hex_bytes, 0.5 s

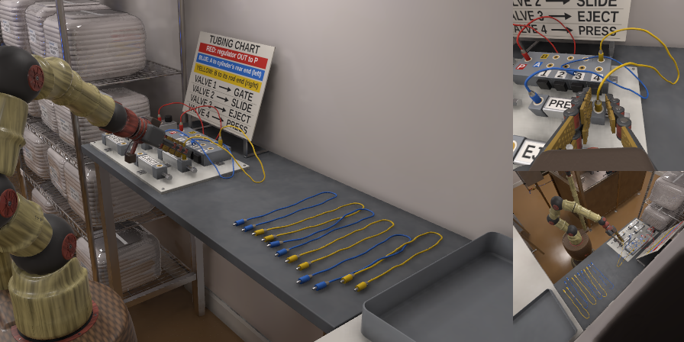R -220 556 1478, 55 56 62, 75 0 -66, 24. Camera 635, 0 39 92, 100 0 0

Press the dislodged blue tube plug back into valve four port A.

9267D85F97F97C67F6D1A
